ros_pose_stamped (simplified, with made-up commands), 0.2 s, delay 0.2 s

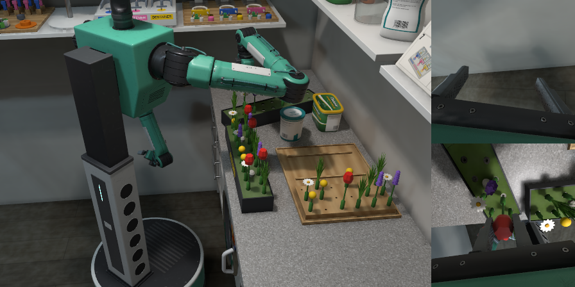R 481 -250 1140, -1 0 -100, -67 -74 1, 30. L 330 286 586, 24 86 -44, 59 -49 -64, 110. Base. Camera -894 -1175 1939, 65 52 -56, 62 -79 -2
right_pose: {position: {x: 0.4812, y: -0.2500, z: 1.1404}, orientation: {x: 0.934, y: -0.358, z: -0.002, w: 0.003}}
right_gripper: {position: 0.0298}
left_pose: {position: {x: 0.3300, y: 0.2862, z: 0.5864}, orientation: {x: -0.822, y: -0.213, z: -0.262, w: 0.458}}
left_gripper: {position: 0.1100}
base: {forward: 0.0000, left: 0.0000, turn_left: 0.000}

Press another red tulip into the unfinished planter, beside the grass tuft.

right_pose: {position: {x: 0.4803, y: -0.2499, z: 1.1182}, orientation: {x: 0.934, y: -0.358, z: -0.002, w: 0.003}}
right_gripper: {position: 0.0001}
left_pose: {position: {x: 0.3299, y: 0.2860, z: 0.5865}, orientation: {x: -0.822, y: -0.213, z: -0.262, w: 0.458}}
